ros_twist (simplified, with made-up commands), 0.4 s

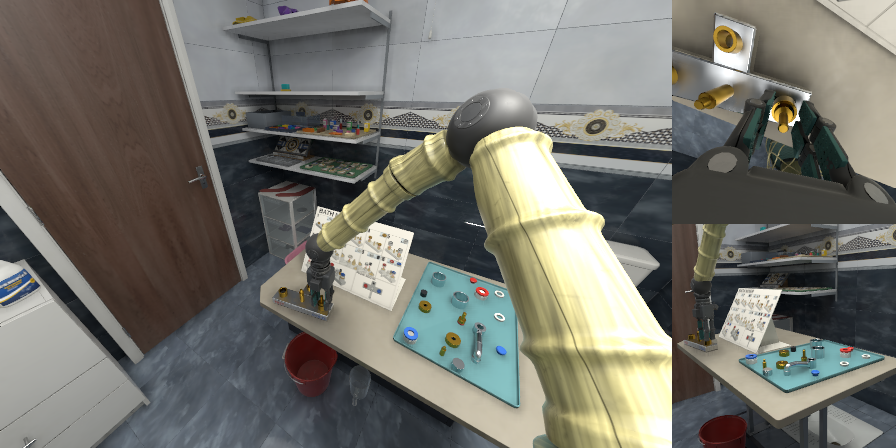R 685 49 68, 1 1 -100, -36 -93 -1, 34. Base. Camera 141 0 703, 86 0 -51, 0 -100 0

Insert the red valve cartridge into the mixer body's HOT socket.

twist: {linear: {x: -0.003, y: -0.028, z: 0.099}, angular: {x: 0.00, y: 0.00, z: 0.00}}
gripper: {position: 0.034}
cmd_vel: {linear: {x: 0.000, y: 0.000}, angular: {z: 0.000}}
